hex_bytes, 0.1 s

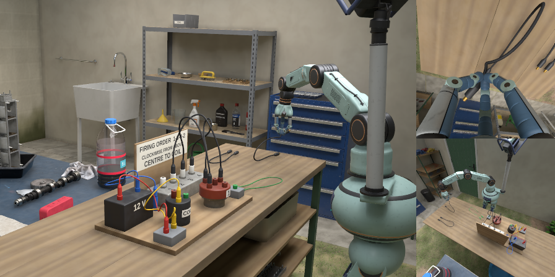R 395 503 2264, -5 100 4, -77 -6 64, 0, tips 0 -13 148, 5 1 149, -5 1 149. Base. Camera 1491, 1 24 97, 100 -3 0

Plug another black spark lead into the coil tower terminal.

8468016BC7D17DE7FE920800800800800800800800800800800800800
